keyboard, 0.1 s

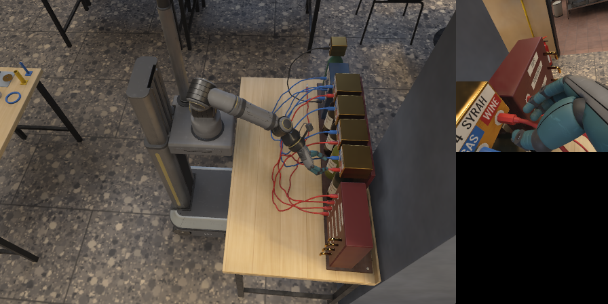R 296 1147 645, 86 51 6, -8 25 -96, 24, tips 13 21 104, 18 58 105, 3 58 105. Base. Camera 1476, -5 85 52, 100 5 0

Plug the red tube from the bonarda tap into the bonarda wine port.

> a9 r5 w14 q1 j2
